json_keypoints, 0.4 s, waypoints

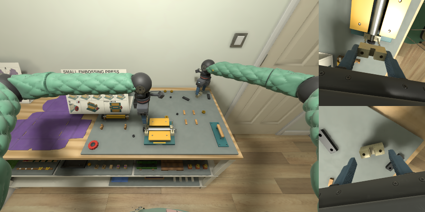R 908 -323 68, 0 0 -100, 63 -77 0, 72. L 561 73 171, 0 0 -100, -100 0 0, 58. Base. Camera 146 -1 666, 71 0 -71, 0 -100 0
{"right": {"points": [907.7, -323.2, 188.2, 878.6, -287.3, 68.3, 936.8, -358.3, 68.1]}, "left": {"points": [560.9, 73.2, 291.1, 522.5, 73.1, 171.0, 600.1, 73.4, 171.3]}, "base": [0.0, 0.0, 0.000]}

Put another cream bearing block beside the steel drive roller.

{"right": {"points": [907.8, -322.4, 188.1, 878.8, -286.5, 68.2, 937.0, -357.5, 68.0]}, "left": {"points": [561.2, 73.2, 280.4, 529.6, 73.2, 160.4, 593.0, 73.4, 160.4]}, "base": [0.0, 0.1, 0.000]}
